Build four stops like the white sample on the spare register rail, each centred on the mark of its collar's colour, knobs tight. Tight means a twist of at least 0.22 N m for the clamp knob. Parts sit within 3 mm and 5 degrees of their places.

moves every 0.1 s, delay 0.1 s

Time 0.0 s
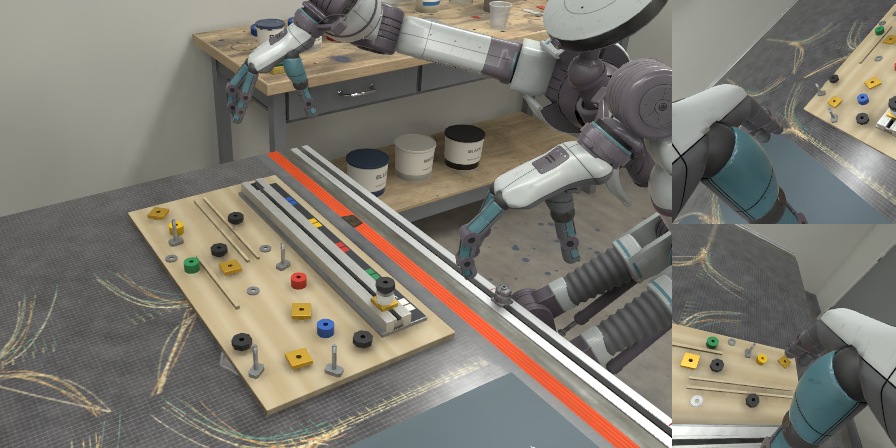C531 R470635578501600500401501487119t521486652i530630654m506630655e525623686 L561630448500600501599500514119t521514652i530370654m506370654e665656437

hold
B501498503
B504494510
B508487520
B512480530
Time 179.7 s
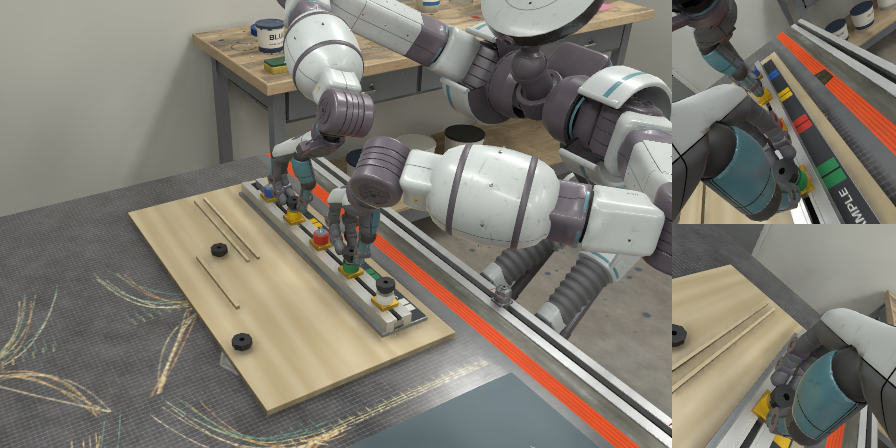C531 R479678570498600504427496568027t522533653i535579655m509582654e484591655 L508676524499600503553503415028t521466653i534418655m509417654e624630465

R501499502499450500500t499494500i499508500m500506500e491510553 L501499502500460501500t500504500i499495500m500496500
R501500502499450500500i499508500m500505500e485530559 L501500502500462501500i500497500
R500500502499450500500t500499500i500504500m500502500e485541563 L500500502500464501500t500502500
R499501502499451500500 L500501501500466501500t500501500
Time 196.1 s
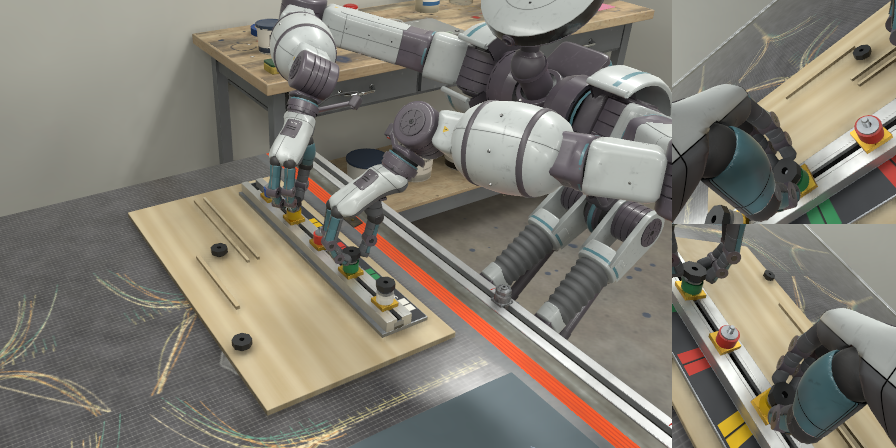C531 R479679572500600498445498416023t521537653i534581654m509580654e479623712 L508677524497600497593504538023t521465653i534420654m509422654e626613468

R501500498501545501500 L500500498502539501500e526514494
R501500498501547501500 L500500499502537501500
R501500499501548501500e493482442 L500500499502535500500
R500500499502548501500 L500500499502534500500
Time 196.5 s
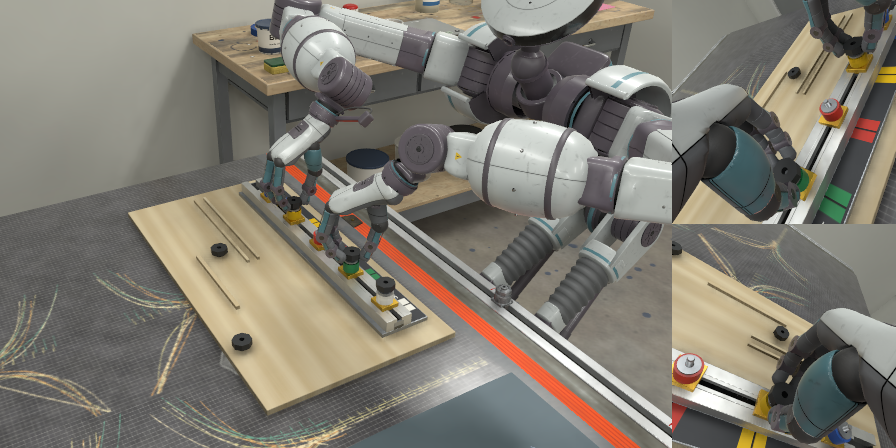C531 R479679572498600498403498475023t521537653i534581654m509580654e475618691 L508677524497600499597503476023t521465653i534420654m509422654e637620465

R501500498502548501500e500477438 L500500499501534500500
R501500497502548501500e509460437 L499500499501535500500
R501500498503548501500e515452442 L499500499501537499500
R500500498503548500500e518456447 L500500500501540499500
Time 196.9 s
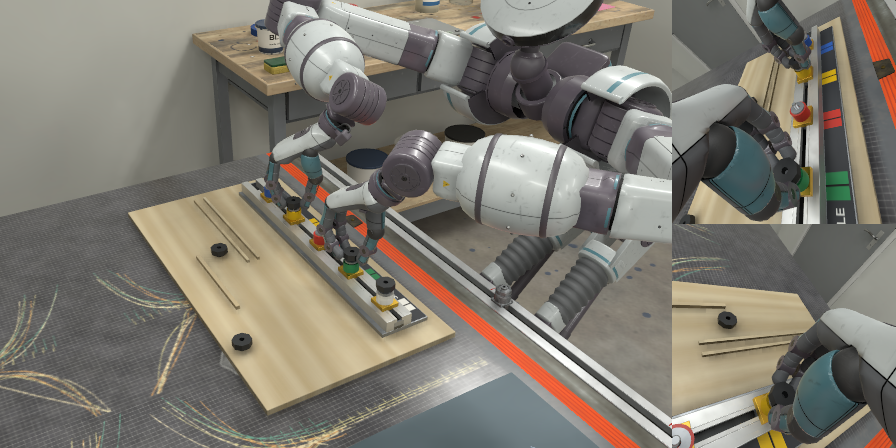C531 R479679571498600500406498534023t521537653i534580654m509580654e475609673 L508677524497600501578503437023t521464653i534420654m509422654e634625464

R500500499502546500500e518466454 L499500500501541499500
R499500499502542500500e517473461 L499500500501540499500
R500500499501536500500t502512497i499494499m500493498e517475469 L500500500500535499500t501489497i499508498m500505498
R500499499501518500500t501504499i500498499m500498499 L500500501500517499500t500496499i500503499m500502499
